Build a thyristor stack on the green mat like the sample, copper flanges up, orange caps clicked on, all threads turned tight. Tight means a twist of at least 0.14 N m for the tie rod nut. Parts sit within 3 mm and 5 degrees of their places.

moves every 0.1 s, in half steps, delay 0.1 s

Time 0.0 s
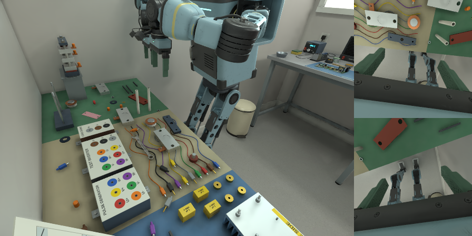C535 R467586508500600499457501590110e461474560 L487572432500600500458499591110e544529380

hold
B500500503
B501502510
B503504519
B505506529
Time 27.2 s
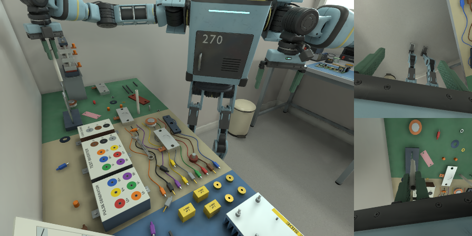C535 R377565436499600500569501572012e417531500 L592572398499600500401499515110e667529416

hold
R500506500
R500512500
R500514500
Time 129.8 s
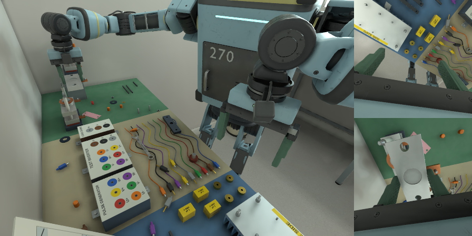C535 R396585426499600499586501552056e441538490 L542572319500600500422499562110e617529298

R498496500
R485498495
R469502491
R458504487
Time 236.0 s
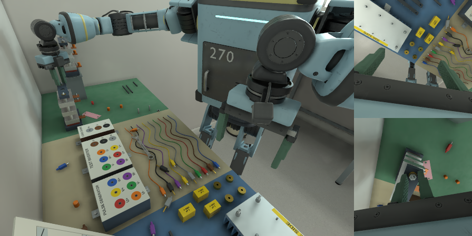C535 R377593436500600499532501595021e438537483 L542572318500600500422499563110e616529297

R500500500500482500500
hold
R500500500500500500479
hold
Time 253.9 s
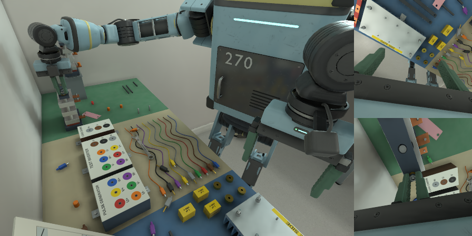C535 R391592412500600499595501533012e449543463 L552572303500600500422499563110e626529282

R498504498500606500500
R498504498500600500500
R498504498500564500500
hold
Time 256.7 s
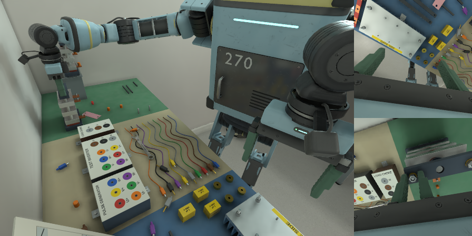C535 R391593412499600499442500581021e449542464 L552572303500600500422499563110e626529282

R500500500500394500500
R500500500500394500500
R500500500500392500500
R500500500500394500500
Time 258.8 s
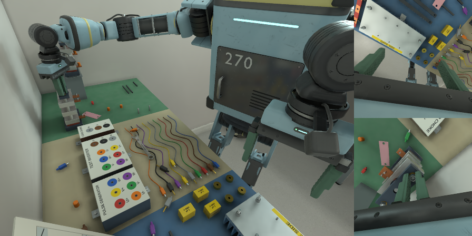C535 R391593412499600499490498401012e449539465 L552572303500600500422499563110e626529282

R500500500500604500500
R500500500500606500500
R500500500500606500500e498498498
R500500500500606500500
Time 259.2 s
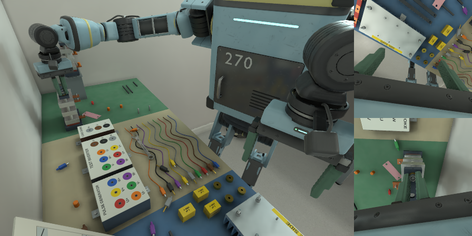C535 R391593412499600499424498435012e449540464 L552572303500600500422499563110e626529282

R500500500500606500500
R500500500500608500500
R500500500498608500500
R498500498498608500500
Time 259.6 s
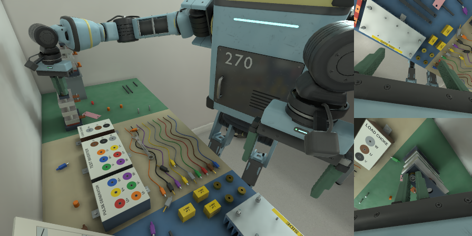C535 R391593412499600499400499509012e449540464 L552572303500600500422499563110e626529282

R498500500500606500500
R498500500500606500500e498498500
R498500500500606500500
R498500500500606500500
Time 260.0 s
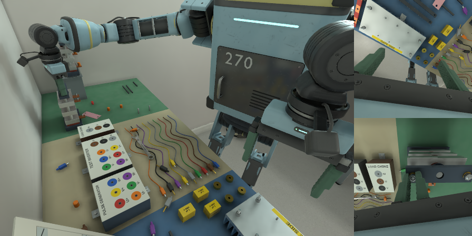C535 R391593412499600499438500578012e449541464 L552572303499600500422499563110e626529282

R498500500500606500500
R498500500500608500500
R498500500500606500500
R498500500500606500500
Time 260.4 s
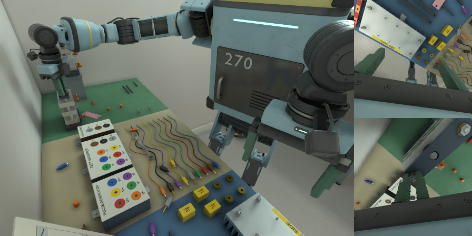C535 R391593412500600499513501599012e449542464 L552572303499600500422499563110e626529281

R498500500500608500500e500498500
R498498500500608500500
R498498502500606500500
R498498502500606500500
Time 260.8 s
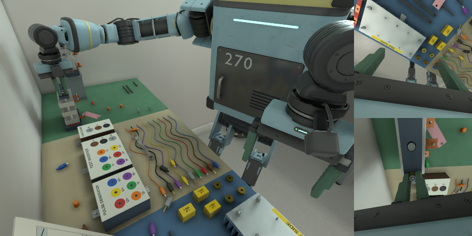C535 R391593412500600499581501559012e449543463 L552572303499600500422499563110e626529281

R498498502500608500500
R500498500500608500500
R500498500500606500500
R500498500500582500500
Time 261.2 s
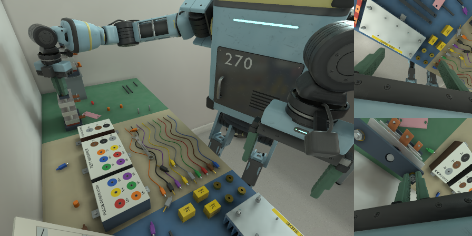C535 R391593412500600499598500482012e449544463 L552572303500600500422499563110e626529281

R500498500500538500500
hold
hold
R500498500500500500500
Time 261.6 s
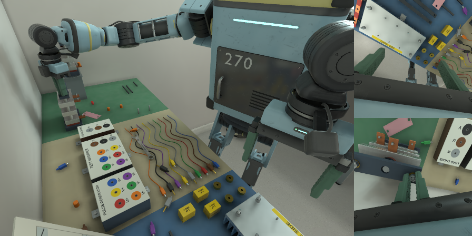C535 R391593412500600499585500448012e449545463 L552572303500600500422499563110e626529281

hold
R500498500500500500510
R500498500500500500509
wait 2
R500502500500476500500
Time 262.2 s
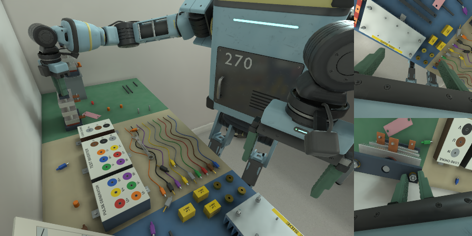C535 R391593412500600499585500447021e449545463 L552572303499600500422499563110e626529282

R500502500500434500500e499490504
R500500500500404500500
R500498502500394500500
R500500500500392500500
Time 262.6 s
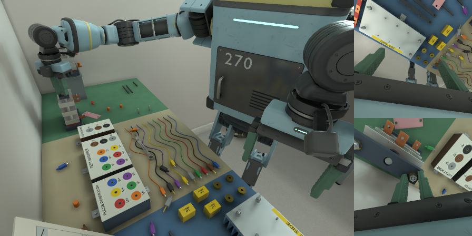C535 R391593412500600499599500487021e449544463 L552572303499600500422499563110e626529282

R500500500500394500500
R500500500500394500500
R500500500500394500500
R500498500500394500500
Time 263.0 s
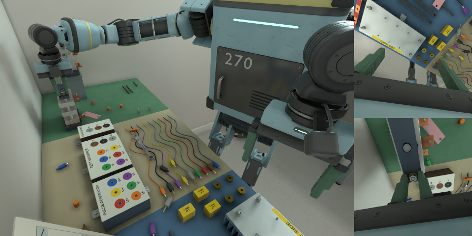C535 R391593412500600499578501563021e449543463 L552572303500600500422499563110e626529282

R500498500500394500500e499490504
R500500502500394500500
R500500500500394500500
R500500498500392500500
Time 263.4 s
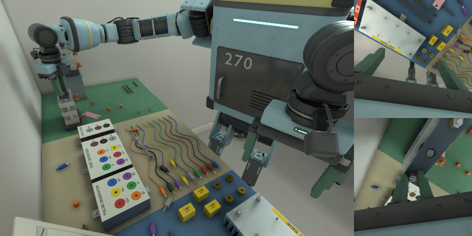C535 R391593412499600499509501600021e449542464 L552572303500600500422499563110e626529282

R500500500500392500500
R500500500500394500500
R500500500500392500500
R500500500500394500500
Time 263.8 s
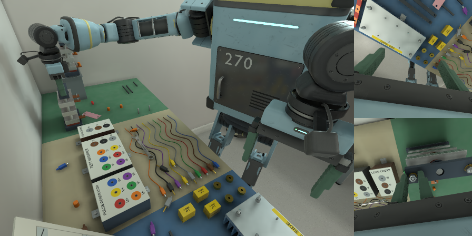C535 R391593412499600499434500575021e449541464 L552572303500600500422499563110e626529281

R500500500500394500500e500490502
R500500500500394500500
R500500502500394500500
R500502502500392500500
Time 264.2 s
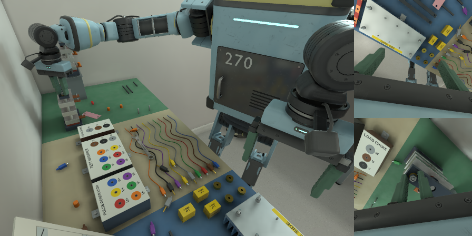C535 R391592412499600499400499505021e449540464 L552572303499600500422499563110e626529282

R500500500500394500500
R500500500500394500500
R500500500500394500500
R500500500500394502500
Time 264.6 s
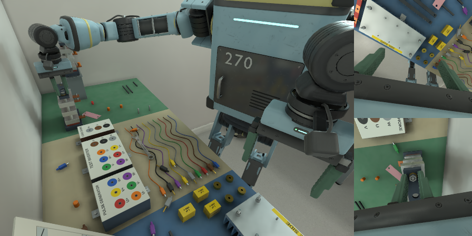C535 R391593412500600499427499431021e449540464 L552572303500600500422499563110e626529282

R500500500500394502500
R500500500500416500500e498492500
R500500500500460500500
R500498500500490500500
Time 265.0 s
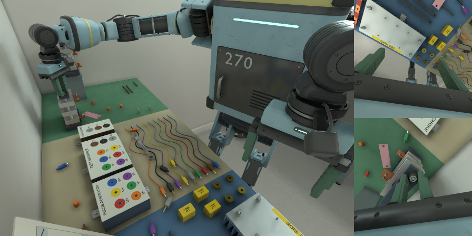C535 R391593412499600499493499400021e449539464 L552572303499600500422499563110e626529282

R500500500
R500500500500500500479
R500500500
hold
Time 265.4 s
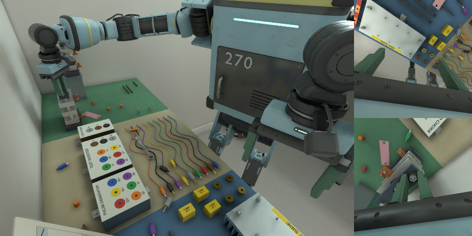C535 R391593412499600499497499400013e448539464 L552572303500600500422499563110e626529282

hold
R500500500500524500500
R500500500500568500500
R500500500500598500500
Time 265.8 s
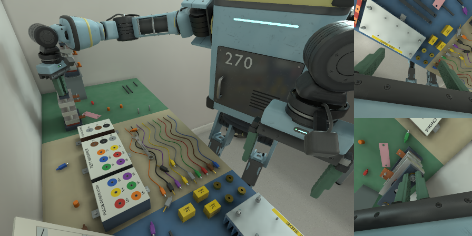C535 R391593412499600499483499401012e448539465 L552572303500600500422499563110e626529282

R500500500500604500500
R500500500500604500500
R500500500500606500500
R500500500500608500500
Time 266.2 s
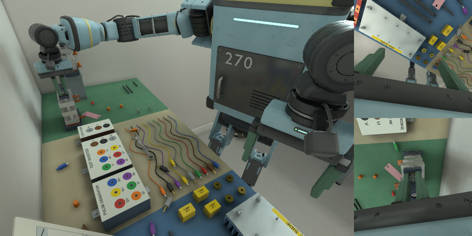C535 R391593412499600499418499442012e449540464 L552572303500600500422499563110e626529282

R500500500500608500500e498498500
R500500500500606500500
R500500500500606500500
R498500500500606500500
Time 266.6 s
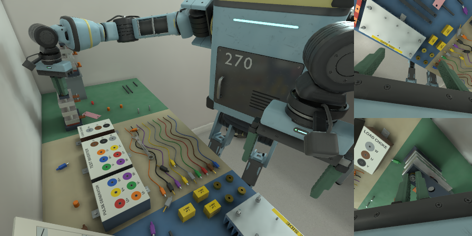C535 R391593412499600499402499519012e449540464 L552572303500600500422499563110e626529282

R498500500500606500500
R498500500500608500500
R498500500500608500500
R498500500500608500500e500498500
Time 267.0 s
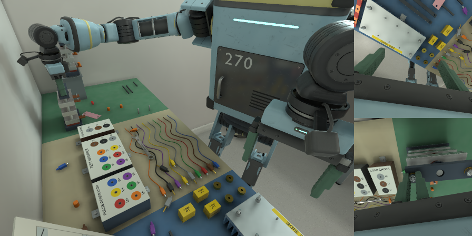C535 R391593412499600499446500584012e449541464 L552572303499600500422499563110e626529282

R498500500500606500500
R498500500500606500500
R498500500500606502500
R498498500500606502500
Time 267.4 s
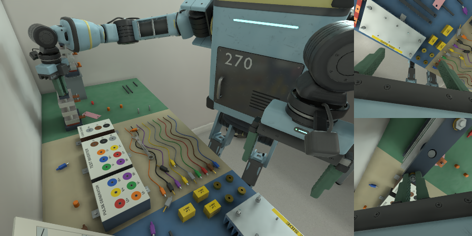C535 R391593412500600499524501597012e449542463 L552572303499600500422499563110e626529281

R498498500500606500500
R498498500500606500500
R498498500500606502500e502498502
R500498500500606502500
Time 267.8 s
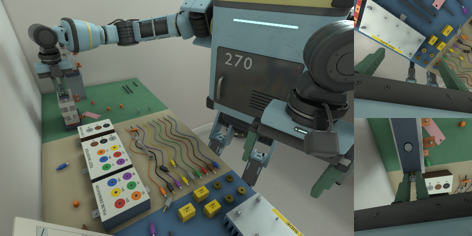C535 R391593412500600499586501550012e449543463 L552572303499600500422499563110e626529281

R500498500500606500500
R500498500500608500500
R500498500500608500500
R500498500500582500500
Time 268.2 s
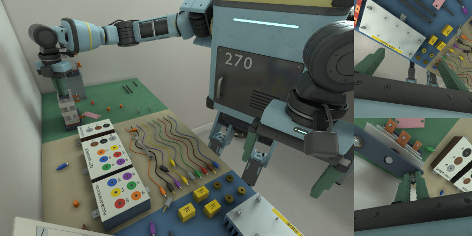C535 R391593412500600499596500473012e449544463 L552572303500600500422499563110e626529282

R500498500500540500500
hold
hold
hold
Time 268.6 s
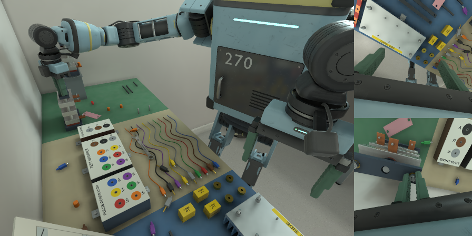C535 R391593412500600499585500447012e449545463 L552572303500600500422499563110e626529282

hold
R500496500
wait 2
R500494500500500500510
R500494500500500500509
R502498500
hold
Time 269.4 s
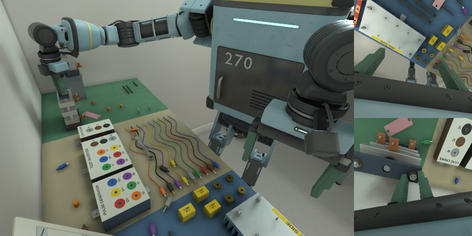C535 R391592412499600499585500447021e449544463 L552572303499600500422499563110e626529282

R500502500500476500500
R500500500500434500500
R500500500500404500500e497488503
R500500500500394500500
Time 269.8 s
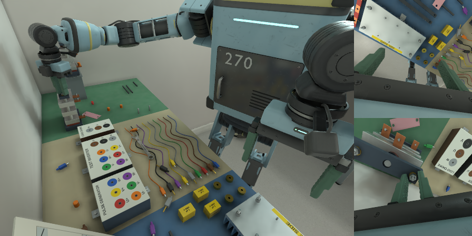C535 R391592412500600499598500478021e449544463 L552572303500600500422499563110e626529282

R500498500500394500500
R500498500500392500500
R500500500500394500500
R500500500500396500500
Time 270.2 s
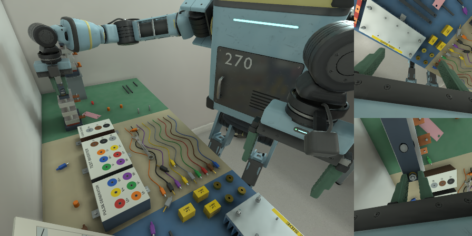C535 R391592412500600499583501555021e449543463 L552572303500600500422499563110e626529282

R500500500500394500500
R500500500500394500500
R500500500500394500500
R500500500500392500500e500490502
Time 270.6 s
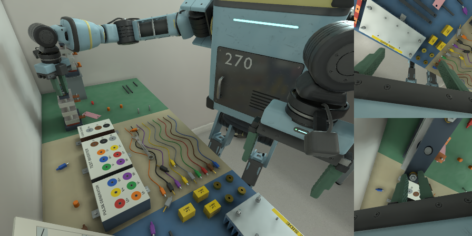C535 R391592412499600499519501598021e449542464 L552572303500600500422499563110e626529282

R500500500500392500500
R500498500500394500500
R500502500500394500500
R498500500500394500500
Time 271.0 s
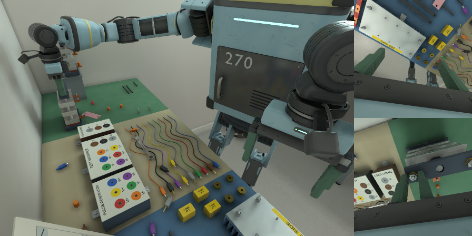C535 R391592412499600499442500581021e449541464 L552572303500600500422499563110e626529282

R500500502500394500500
R500500500500394500500
R500500500500394500500
R500500500500392500500e498490502
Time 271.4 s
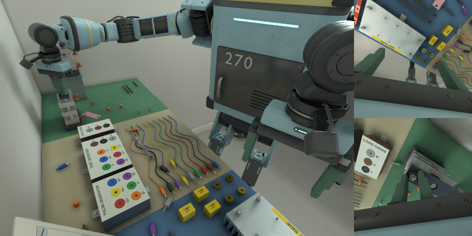C535 R391592412499600499401500515021e449541464 L552572303500600500422499563110e626529282

R500500500500394500500
R500498500500394500500
R500500500500392500500
R500500500500394500500
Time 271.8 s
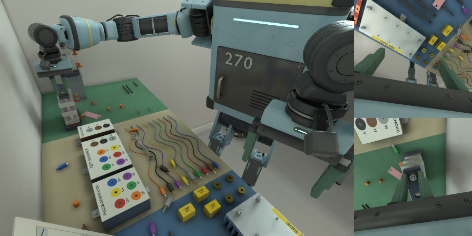C535 R391592412500600499421499439021e448539464 L552572303500600500422499563110e626529282

R500500500500394502500
R500500500500394502500
R500500500500418500500
R500500500500460500500
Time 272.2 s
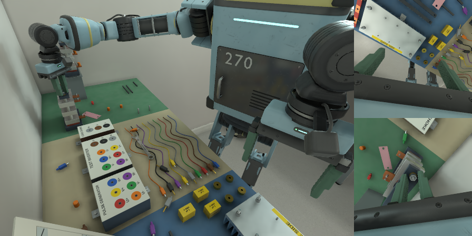C535 R391592412499600499487499401021e449539465 L552572303499600500422499563110e626529282

R500500500500490500500
hold
R500500500500500500479
hold
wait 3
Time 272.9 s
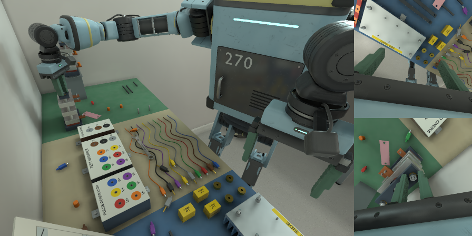C535 R391592412499600499497499400021e449539465 L552572303500600500422499563110e626529282

hold
R500500500
hold
R500500500500524500500
R500500500500568500500
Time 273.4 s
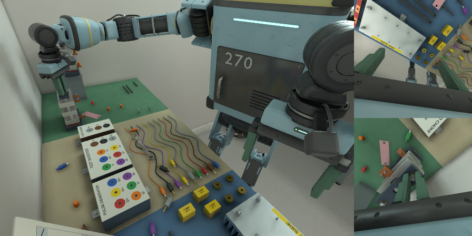C535 R391592412499600499495499400012e449539465 L552572303500600500422499563110e626529282

R500500500500596500500e500496500
R500500500500606500500
R500500500500608500500
R500500500500606500500
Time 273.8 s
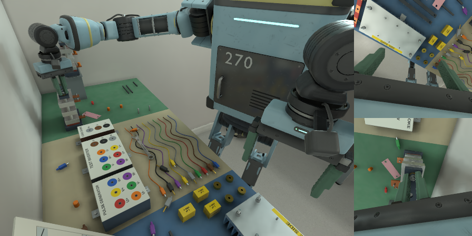C535 R391592412499600499431499428012e449539464 L552572303499600500422499563110e626529282

R500500500500606500500
R500500500500606500500
R500500500500606500500
R500500500500606500500e500498502
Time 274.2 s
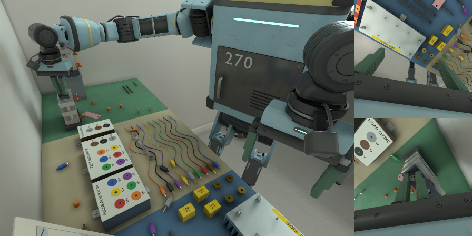C535 R391592412499600499400499499012e449540464 L552572303500600500422499563110e626529282

R500498500500608500500
R500498500500606500500
R500498500500606500500
R500498500500606500500
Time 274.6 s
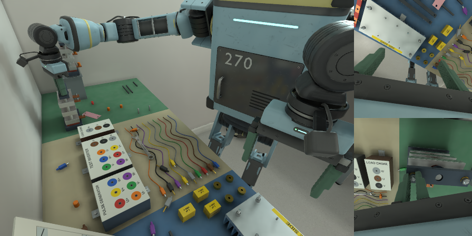C535 R391593412500600499430500572012e449541464 L552572303499600500422499563110e626529282

R500498500500606502500
R500498500500606502500
R500498500500608500500
R500498500500606500500e500498500
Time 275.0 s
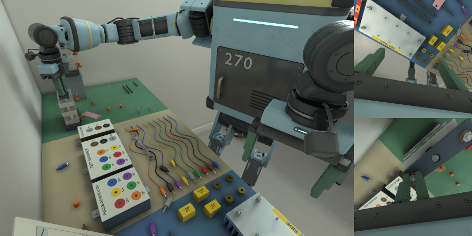C535 R391593412499600499504501600012e449542464 L552572303500600500422499563110e626529282

R500498500500606500500
R500498500500606500500
R500498500500606500500
R500498500500606500500
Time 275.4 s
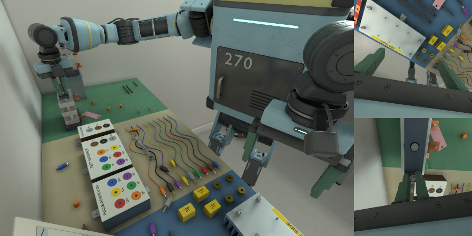C535 R391593412500600499574501567012e449542463 L552572303500600500422499563110e626529282

R500498500500608500500
R500498500500608500500e500498500
R500498500500606500500
R500498500500606500500
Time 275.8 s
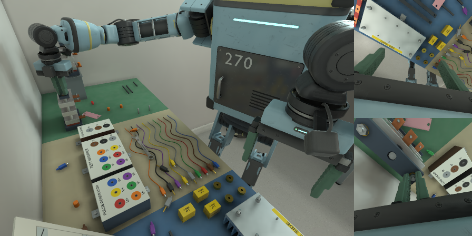C535 R391593412500600499600500492012e449543463 L552572303499600500422499563110e626529282

R500498498500582500500
R500498498500540500500
hold
hold
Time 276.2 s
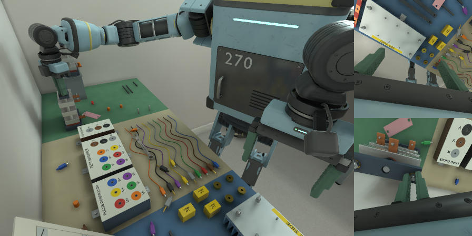C535 R391593412500600499585500447012e449544463 L552572303500600500422499563110e626529282

R500498500500498500510
R500498500500498500509
hold
hold
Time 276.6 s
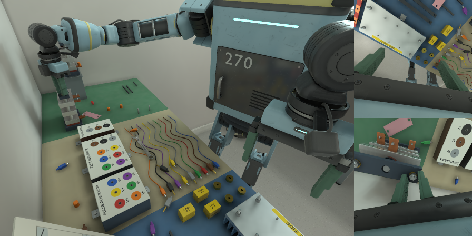C535 R391592412500600499585500448021e449544463 L552572303499600500422499563110e626529282

R500500500500494500500
R500500500500456500500
R500500500500416500500
R500500500500396500500
